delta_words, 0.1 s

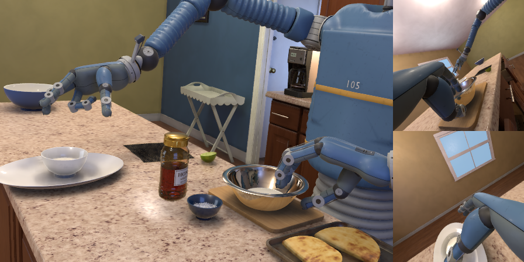R -328 257 1213, -10 56 -82, -99 0 12, 154, tips 26 -16 197, 42 166 199, 11 166 200, -19 64 106. L 276 370 977, -57 77 29, 68 64 -35, 49, tips 27 -37 198, 37 -112 200, 7 -112 199, -22 -113 194. Camera 1352, 2 24 97, 100 -7 0

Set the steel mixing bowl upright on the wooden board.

R right 0t500500501i500500500m500500500r500500500 L right 0 open 1t500500500i500500500m500500500r500501500
